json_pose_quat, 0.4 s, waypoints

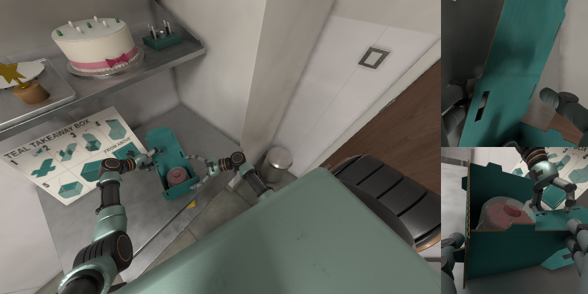R 462 -63 87, 38 88 -27, 89 -28 36, 126, tips 0 -72 146, 12 71 146, -12 71 146. L 638 50 57, 33 -71 -62, 8 -63 77, 59, tips 0 38 136, 12 -38 137, -12 -38 138. Base. Camera 116 -36 725, 51 -28 -81, -48 -88 0
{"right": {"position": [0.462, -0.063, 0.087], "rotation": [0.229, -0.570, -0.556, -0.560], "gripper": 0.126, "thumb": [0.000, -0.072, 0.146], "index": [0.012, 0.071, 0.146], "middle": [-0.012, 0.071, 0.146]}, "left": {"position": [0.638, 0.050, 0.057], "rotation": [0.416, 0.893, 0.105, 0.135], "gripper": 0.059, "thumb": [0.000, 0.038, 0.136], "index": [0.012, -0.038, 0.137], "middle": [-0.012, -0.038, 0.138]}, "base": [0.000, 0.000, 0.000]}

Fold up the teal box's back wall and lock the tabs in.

{"right": {"position": [0.462, -0.053, 0.082], "rotation": [0.208, -0.588, -0.579, -0.526], "gripper": 0.110, "thumb": [0.000, -0.070, 0.146], "index": [0.012, 0.060, 0.148]}, "left": {"position": [0.622, 0.049, 0.085], "rotation": [0.455, 0.867, -0.018, 0.200], "gripper": 0.058, "index": [0.012, -0.038, 0.138], "middle": [-0.012, -0.036, 0.137]}}
